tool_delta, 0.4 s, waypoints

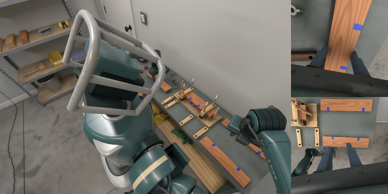R 302 531 213, 17 97 20, 74 1 -68, 34. L 14 715 771, 0 100 0, -84 0 -54, 55. Base. Camera 750, -8 76 64, 99 11 0

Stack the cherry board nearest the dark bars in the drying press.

R500502500499500500500 L512501387500500500491
